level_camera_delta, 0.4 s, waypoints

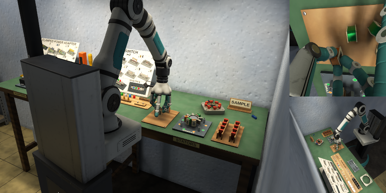R 85 585 1164, -4 99 -15, 100 5 6, 14, tips 0 -15 146, 101 -32 140, 7 9 145, -11 15 147, -97 -32 142. Base. Camera 644, 0 40 92, 100 0 0

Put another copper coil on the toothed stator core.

R545456484497532500486t500509495i499500501m495499498r507488493l498499498 B500500500
